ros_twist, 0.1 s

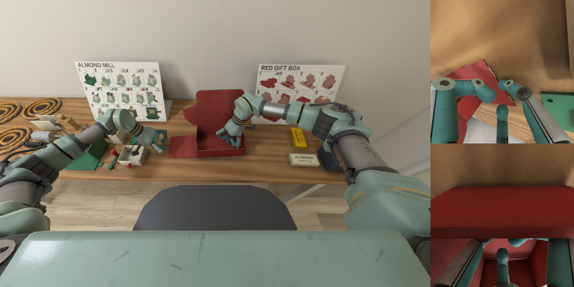R 530 -66 17, -1 23 -97, -89 45 12, 11, tips 0 2 146, 16 10 109, -16 10 109. L 491 250 14, 2 -50 -87, -5 86 -50, 10, tips 0 0 147, 17 -9 108, -17 -9 109. Base. Head 0 55. Camera 94 1 617, 57 0 -82, 0 -100 0

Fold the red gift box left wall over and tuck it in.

right_twist: {linear: {x: 0.000, y: 0.000, z: 0.000}, angular: {x: 0.00, y: 0.00, z: 0.00}}
right_gripper: {position: 0.024}
right_thumb: {thumb_x: 0.000, thumb_y: 0.000, thumb_z: 0.000}
right_index: {index_x: 0.000, index_y: 0.000, index_z: 0.000}
right_middle: {middle_x: 0.000, middle_y: 0.000, middle_z: 0.000}
left_twist: {linear: {x: -0.001, y: -0.022, z: -0.005}, angular: {x: 0.00, y: 0.00, z: 0.00}}
left_gripper: {position: 0.010}
left_thumb: {thumb_x: 0.000, thumb_y: 0.000, thumb_z: 0.000}
left_index: {index_x: 0.000, index_y: 0.000, index_z: 0.000}
left_middle: {middle_x: 0.000, middle_y: 0.000, middle_z: 0.000}
cmd_vel: {linear: {x: 0.000, y: 0.000}, angular: {z: 0.00}}
head: {pan: 0.00, tilt: 0.00}
